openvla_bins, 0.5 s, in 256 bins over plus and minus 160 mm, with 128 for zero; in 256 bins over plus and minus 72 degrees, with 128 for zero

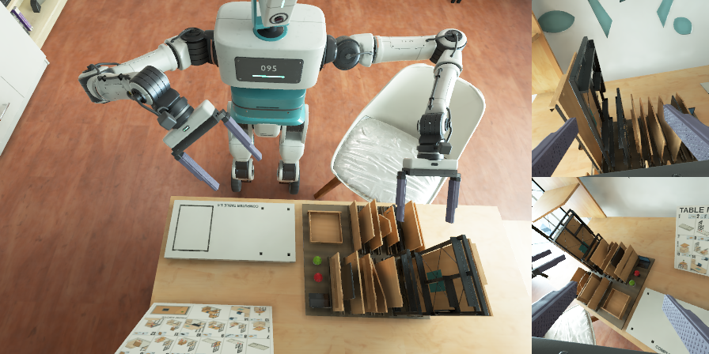R -76 -16 683, 62 66 43, -78 52 34, 128. L 449 115 792, -3 100 9, -100 -3 1, 128. Base. Camera 1108, 2 -44 -90

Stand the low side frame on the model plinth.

128 128 128 128 128 128 255 132 162 160 125 127 129 175 128 128 128
